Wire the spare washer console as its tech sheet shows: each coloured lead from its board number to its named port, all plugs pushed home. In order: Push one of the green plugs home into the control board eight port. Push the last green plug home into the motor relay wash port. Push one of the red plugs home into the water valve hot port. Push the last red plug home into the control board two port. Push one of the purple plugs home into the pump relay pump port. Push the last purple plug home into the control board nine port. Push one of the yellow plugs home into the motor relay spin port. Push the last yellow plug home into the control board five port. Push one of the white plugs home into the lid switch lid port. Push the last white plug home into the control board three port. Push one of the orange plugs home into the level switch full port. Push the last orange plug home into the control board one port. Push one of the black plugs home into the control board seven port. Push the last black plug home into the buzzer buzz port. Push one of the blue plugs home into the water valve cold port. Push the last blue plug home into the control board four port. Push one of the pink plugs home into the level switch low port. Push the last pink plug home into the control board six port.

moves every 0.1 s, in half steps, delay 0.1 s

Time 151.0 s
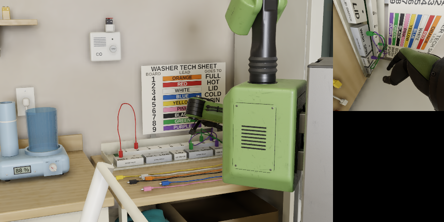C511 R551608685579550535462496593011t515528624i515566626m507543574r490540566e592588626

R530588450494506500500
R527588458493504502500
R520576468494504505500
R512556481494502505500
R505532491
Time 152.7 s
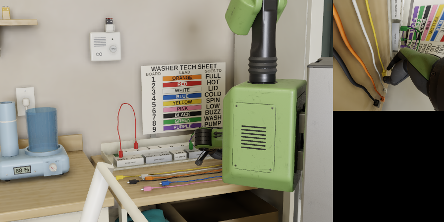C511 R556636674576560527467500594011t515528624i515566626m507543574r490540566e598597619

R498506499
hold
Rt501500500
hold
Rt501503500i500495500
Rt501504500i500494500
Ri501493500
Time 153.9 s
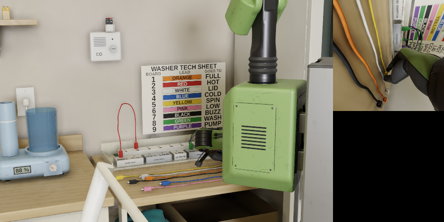C511 R555636674575560527467499594003t514532625i516557626m506544574r490540566e598598619

Rt502511497i502488496m500500497r500500497
Rt502514496i502485495
Rt502515496m500500497r500500497
Rt503514496m500500497r500500497
Rt503513496i502487495m500500497
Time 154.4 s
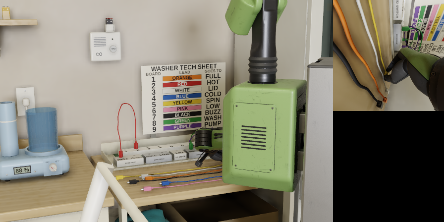C511 R555636674575561527467499594002t513532625i516555626m507544570r490541561e598598619

Rt503514496i503486495m500500497r500500497
Rm500500497r500501497
Rm500500497
R500498500m500500497r500501497
R500494500501500498500
R500478500501500496500m500501498r500501498
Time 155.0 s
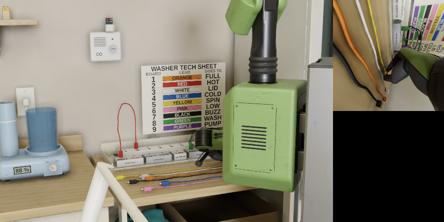C511 R555636674575560527467499594001t513533625i518555626m507544565r490542557e598597619

R500460500502500492500t502510497i500489496m500501498
R502440501506498487500t502507498i499492497m500501500r500501500
R505428504509498484500m500500501r500500502
R510412507512496481500t502508498m500500502
R510406514518496481500m500499502r500499502
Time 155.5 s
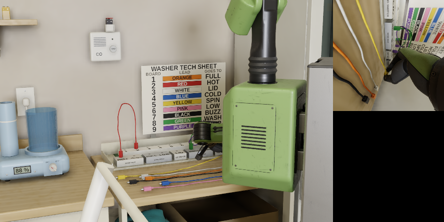C511 R556622675581551530466498594003t514532625i516555626m507545564r490543557e598589623

R501420519522500496500
R490442526524506518500
R483458528522510530500
R484462526522510532500
R487466523519512533500
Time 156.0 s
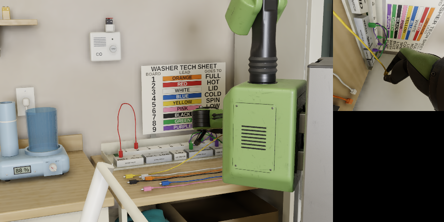C511 R555606681578551537471478593002t514532625i516555626m507544566r490542558e597580627

R489466522519514533500
R492468520517514532500t500509498m500500501r500500501
R494470521517514532500
R494474521517516532500
R494476519515516532500
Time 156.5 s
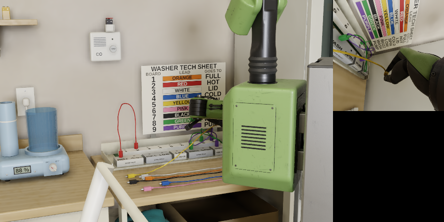C511 R552598687565566537492457590002t512532625i516555626m507544567r490542559e594579628

R494480519514516531500
R496482520515516534500
R496486520515516534500
R496488520513516533500
R496490520513518533500
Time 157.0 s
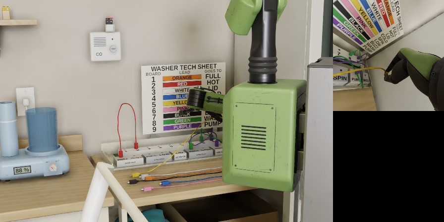C511 R550594692549579538520448583002t512532625i516555626m507544567r490542559e590581629

R496492520513518533500
R496494520513518533500
R495496517511518533500
R495498517511518533500
R495502515511518533500
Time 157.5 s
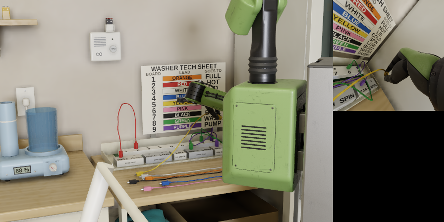C511 R548593697530587540548450572002t512532625i516555626m507544567r490542559e586583630

R495502515514520531500
R494504513511520533500
R492504512511520533500
R492504512511522533500
R493504510512522531500
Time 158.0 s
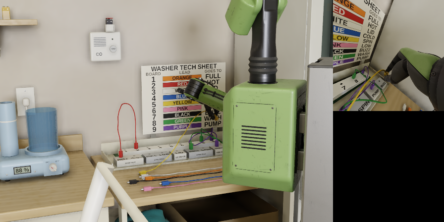C511 R545594701512588545573461556002t512532625i516555626m507544567r490542559e581586630

R493506508510522530500
R491506510510522530500
R489506509510522530500
R489506509512522531500
R489508509512524531500
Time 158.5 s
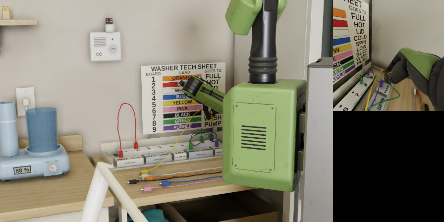C511 R543595704498585552591480537002t512532625i516555626m507544567r490542559e576588630

R488516511510524530500
R488530511508522528500
R489564509507516519500
R494590505503510509500
R499590502
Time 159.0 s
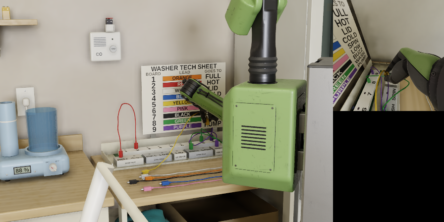C511 R539605707489580559598499519002t512532625i516555626m507544567r490542559e572593628

R500566500
R501536498
hold
Rt504508498
hold
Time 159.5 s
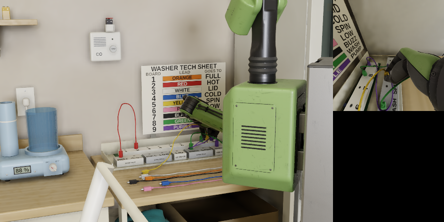C511 R540617707489580560598500518002t512532625i516555626m507544567r490542559e573597626

hold
hold
hold
R490510497505508510500
R481522492509514519500
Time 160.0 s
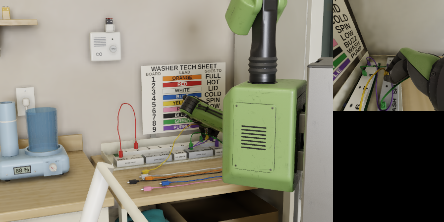C511 R540616707489579560598500518002t513532625i516555626m507544567r490542559e573597626

R479528494507510517500
R484524497504500507500
R492518500502494501500
R496514499500496500500
R498510499
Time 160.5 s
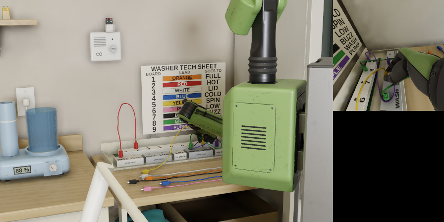C511 R536622706484575564599508515002t514532625i516555626m507544567r490542559e572600624

R500508500
Rt502510498i502491498
Rt502511497i502490497m500500499r500500499
Rt502512497i502488496m500501498r500501498
Rt501513496i501486495
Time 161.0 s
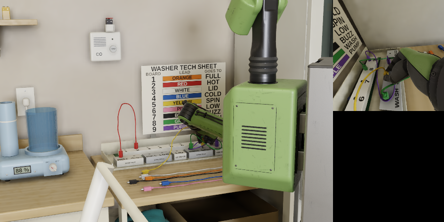C511 R536623706484575564599509515002t515532625i517555627m507544566r490542559e572600624

Rt501515496i502485495m500501498r500501498
R500498500m500500498
R500490500m500500498
Rr500500499
R500494500t502512497i501488496
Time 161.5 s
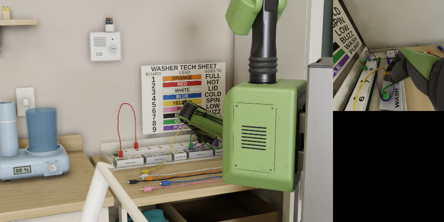C511 R536622706484576564599508514002t514533625i517555627m507545563r490543556e572600624

Rt502509498i501491497m500500501r500500501
Rm500500502r500499502
Rm500499503
Rr500499502
hold
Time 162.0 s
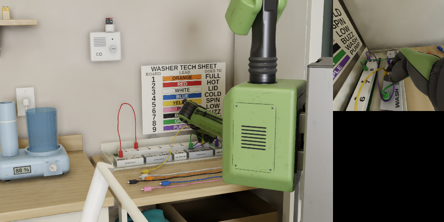C511 R535622706484576564599508514002t514532625i517555627m507544566r490542558e572600624

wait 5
R501500498498500499500
R501502496495500496500
R501506498
R501508498498500499500
R500510500
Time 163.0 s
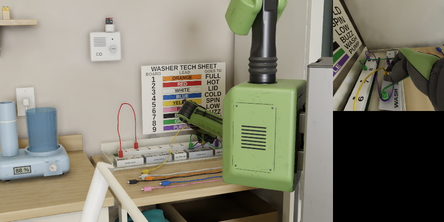C511 R536622706485577562599508515002t514532625i517555627m507544566r490542559e571600624

R500508500
Ri501490497m500500501
Rt501511497i501489496
Rt502513497i502487496m500501499r500501499
Rt502514496i502486495m500501498r500501498
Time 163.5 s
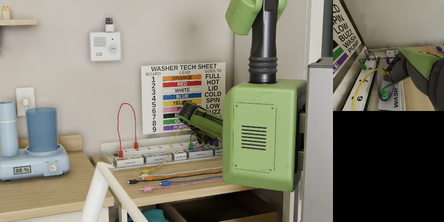C511 R536623706485577562599508514002t514532625i516555626m507544567r490542559e571600624

R500504500t502518494i503482493
R499508502500498500500t504528489i505471487
R499512502t505538482i508463479
R498514501500498500500i508462479m500500499
R498514501r500500499
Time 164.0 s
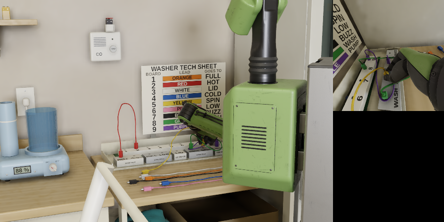C511 R536624706484577562599508515001t514533625i516554626m507545565r490543557e571601624

R499514504498498499500m500500498
hold
R499512502
hold
hold
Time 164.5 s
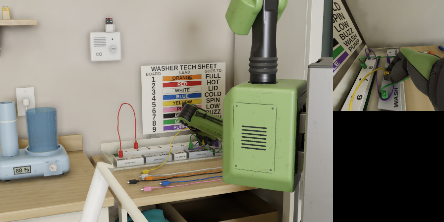C511 R535625706484577562598508516001t513534625i516555626m507545563r490543556e571601624

R500514500
R498518499500498500500
R498518499
R499518502
R498518506498498499500
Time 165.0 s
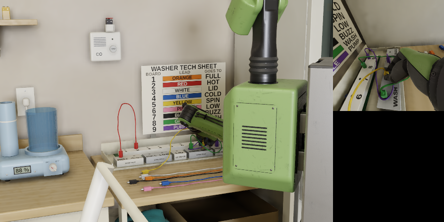C511 R535625706483576562598508517001t513534625i517555627m507545563r490543556e572601624

R497518510498496499500
R498518508
R499518504498500499500
hold
hold
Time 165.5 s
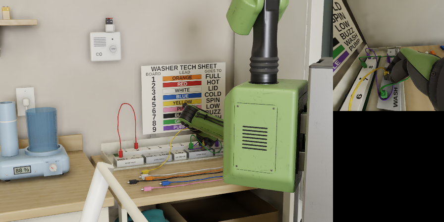C511 R535625706483576562598508518000t513535624i516555627m507545563r490543556e572601624

R497512503
R497506503t505527488i505472486m500500503r500500502
R497502503498500499500t503509497i501493496m500499506r500499505
R496498499t502495500i499509499m500499510r500500507
R499486489501504498500t503492500i499510498m500499508r500497507
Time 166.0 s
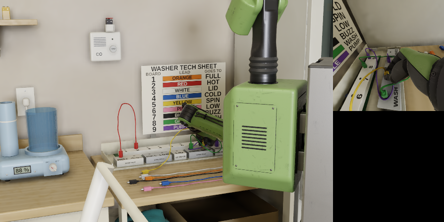C511 R535625706483577562598507517001t513535624i516559626m507544569r490542561e571601624

R506472475501506496500t503491500i499510498m500498504r500499505
R512454462506508494500t501495500m499500502r500499503
R516446453511504491500t500499500i499505500
R518442453517494486500i499502501
R518446455522486482500i499500501
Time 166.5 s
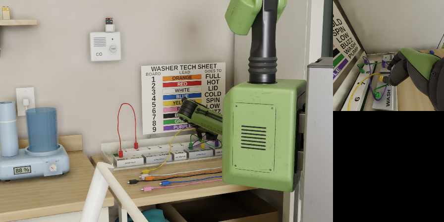C511 R538614697489573568599500516014t515527624i515569625m506543574r490541566e578598624

R508452461524476482500
R490460472521470486500i500497500
R467466492515466492500
R448470512511464499500
R437474527510462503500i500498500
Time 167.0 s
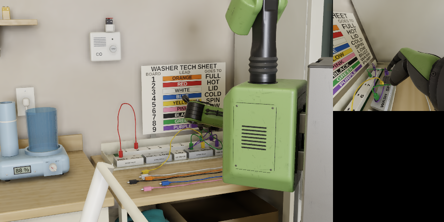C511 R533603692477562575591486539012t515527624i515567625m506543574r490541566e590591625

R433478534509462505500
R432486538506462506500
R428494537506460506500
R429498535508460509500
R429498533508460509500
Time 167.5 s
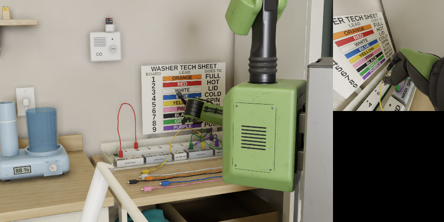C511 R515599701450555566573486567012t515527624i515566625m506543574r490541566e588591626

R432500530510462509500
R435500528510462509500
R445500523512462510500
R454500520514462508500
R470502516515462507500
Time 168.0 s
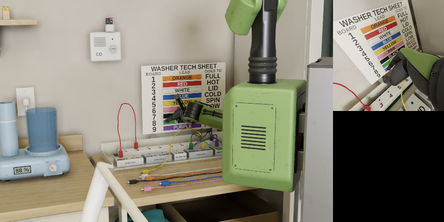C511 R498599707426545550548483586012t515527624i515566625m506543574r490541566e585594625

R484502512515462507500
R498504506511462503500
R509508498511462499500
R518510495506462495500
R521510492502462492500
